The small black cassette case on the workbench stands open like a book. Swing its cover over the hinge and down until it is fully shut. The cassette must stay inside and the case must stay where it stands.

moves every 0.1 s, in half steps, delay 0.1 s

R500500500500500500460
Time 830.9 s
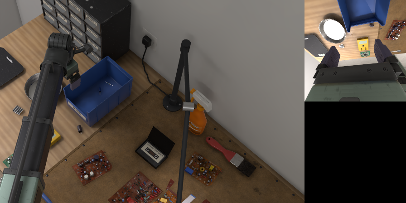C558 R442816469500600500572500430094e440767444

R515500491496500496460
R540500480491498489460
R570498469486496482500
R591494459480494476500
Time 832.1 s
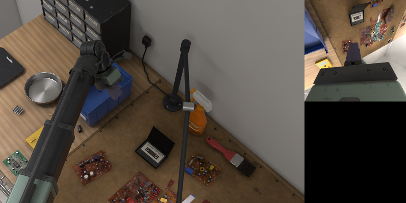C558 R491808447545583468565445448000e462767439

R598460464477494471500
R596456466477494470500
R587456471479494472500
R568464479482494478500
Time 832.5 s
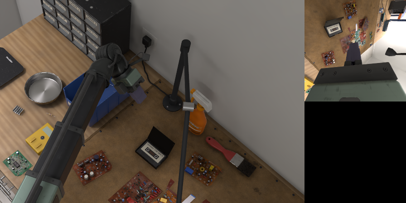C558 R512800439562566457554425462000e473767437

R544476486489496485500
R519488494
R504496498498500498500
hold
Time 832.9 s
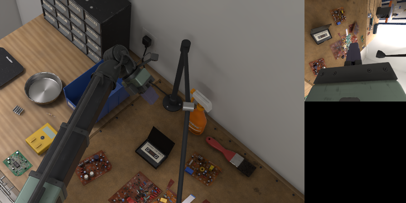C558 R520795437568558455548418468000e479767435

hold
R500502502
R500510502e500510502
R500522500e500522500
R500532500e500534500
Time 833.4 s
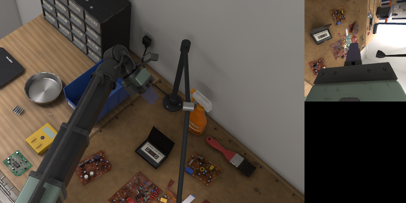C558 R520796437568558454548418468000e479768436

R500542500e500538498
R500550500e502544498
R500556500e502544496
R500554500e502544498
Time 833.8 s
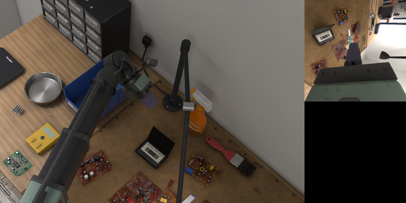C558 R520805437568558455548419468000e479777436

R500552500e500544498
R500550500e500544500
R500552500e500544498
R500552500e500544498
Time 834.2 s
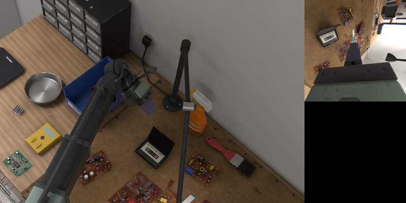C558 R520815437567559455549419467000e479787435

R500550500e500544500
R500548500e500544500
R500552500e500544500
R500550500e500544500
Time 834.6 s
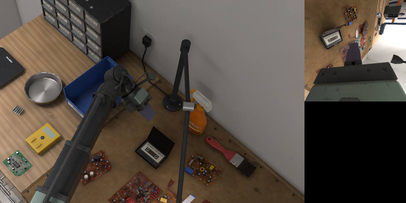C558 R520825437567559455549419467000e479797435

R500550500e500544500
R500550500e500544500
R500550500e500544500
R500550500e500544500
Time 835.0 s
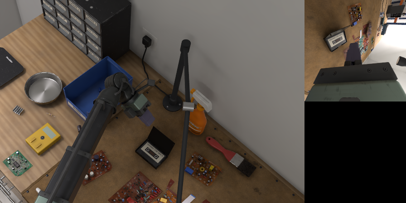C558 R520835437567559455549419467000e479807435

R500548500e500544500
R500544500e498544500
R500534500e498540502
R500522500e498526502
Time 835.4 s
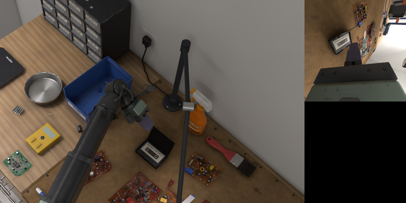C558 R520845437567558455548419468000e479817435

hold
hold
hold
hold
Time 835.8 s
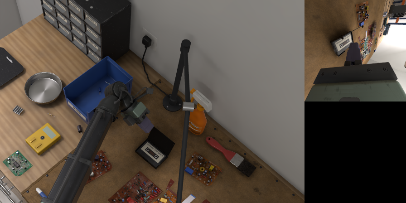C558 R520848437568557454548418468000e479820436

R512502497
R524502496
R528500503
R525500511
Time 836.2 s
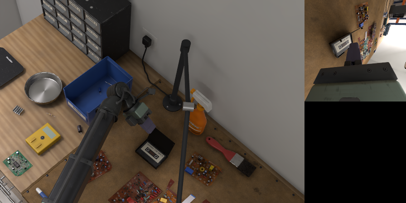C558 R523848436568558454548418468000e481820435

hold
R504500502
R500500500
hold
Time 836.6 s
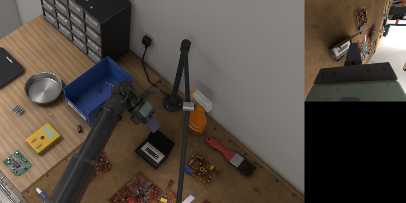C558 R526848438568558454548418468000e484820437

R504500500
R519500508
R539502516
R554508520504500504500
R560516520507498509500
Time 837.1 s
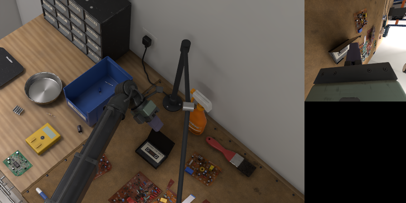C558 R531848439568558454548418468000e488820439

R549526517510498517500
R531538513516500524500
R516542506519500528500
R504538498519500526500
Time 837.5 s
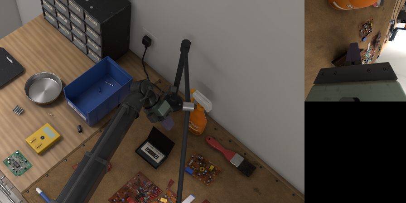C558 R541853443560569460558428462000e501820440

R495524491512500517500
R489510487
R486496484496500496500
R486486484493500489500
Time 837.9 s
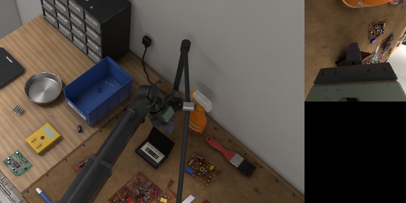C558 R541859442550580467566440456000e504820436

R484484484491500487500
R484484482491500487500
R484486480493500489500
R482486478495500491500
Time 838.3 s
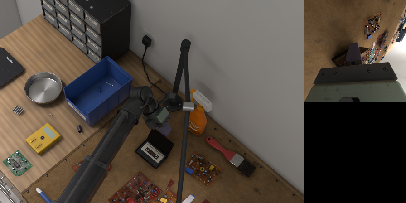C558 R537856438557573462561432459000e498820434

R480490478495500493500
R478494478496500496500
R478500476500500500500
R479504472502500504500
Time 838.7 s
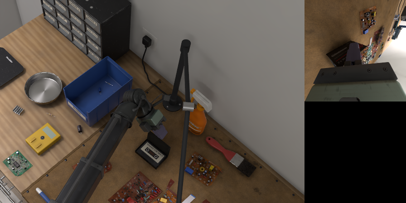C558 R533854433561569460557427462000e492820430

R479510472505500509500
R477516471509500513500
R477524471512500517500
R481530474516500524500
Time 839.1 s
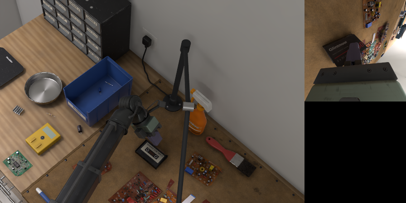C558 R528856427557574463561432459000e489820423

R486534480517500528500
R489532485519500528500
R493530489519500528500
R493526491519500530500
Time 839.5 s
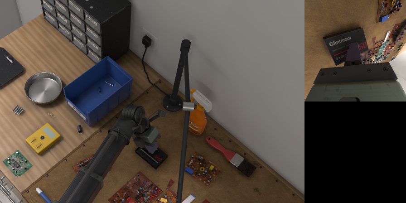C558 R524862422541587473573451452000e492820413

R497520494515500526500
R496512496512500519500
R498506498507500511500
hold
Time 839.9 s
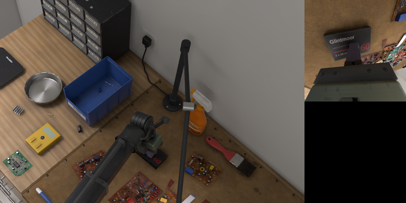C558 R523867421524596484580471447000e498820407

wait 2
R500500500
R500502500
R500504500
R500504500
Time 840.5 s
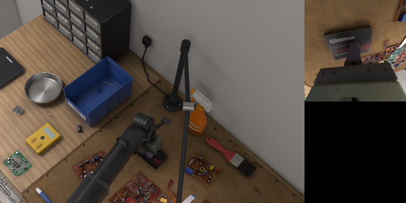C558 R523867421523596485580473447000e499820407

R500506500
R500508500
R500508500
R500508500
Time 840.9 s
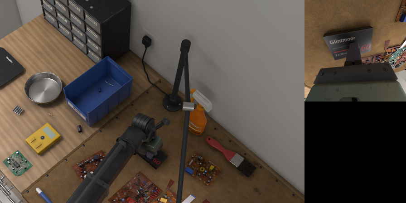C558 R523868421523596485580473447000e499821407

R500510500
R500512500
R502512500
R502504502e500500500
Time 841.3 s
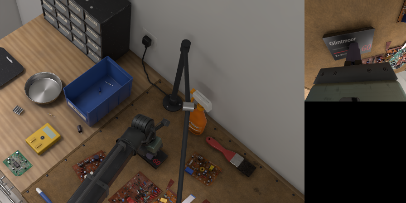C558 R523870421523596485580473447000e499823407

hold
R502504502
hold
hold
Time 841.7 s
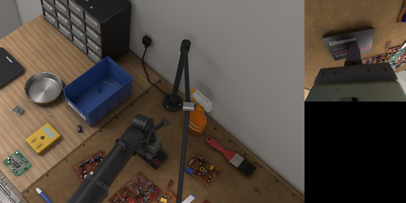C558 R523870421523596485580472447000e499823407

R502502502
R502494502e500490498
R502476502e500474500
R502458502e500460500
R500444500e498454502
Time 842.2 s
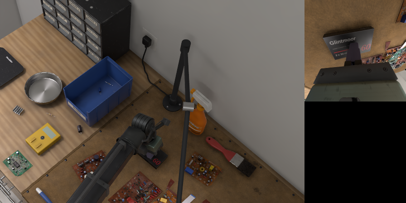C558 R523868421523596485580473447000e499821407

R500440500e496454502
R500442500e496456502
R500444500e498456502
R500450500e500456500
